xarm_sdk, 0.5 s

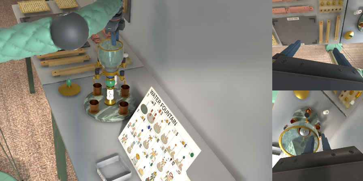R 755 125 344, 7 15 -99, 42 89 17, 24. L 519 636 477, 0 0 -100, 0 -100 0, 110. Base. Camera 631 -1426 1185, 12 80 -58, 99 -11 5
right.set_servo_cartesian([755.5, 125.1, 343.9, 170.5, -0.2, 154.8])
right.set_gripper_position(187)
left.set_servo_cartesian([518.8, 636.3, 477.2, 180.0, 0.1, 0.0])
left.set_gripper_position(850)
base.move(0.0, 0.0, 0.0)

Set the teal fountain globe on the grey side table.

right.set_servo_cartesian([783.1, 90.4, 344.2, 170.6, -0.2, 103.3])
right.set_gripper_position(1)
left.set_servo_cartesian([518.4, 636.3, 477.4, 179.9, 0.1, 0.0])
base.move(0.0, 0.2, 0.0)
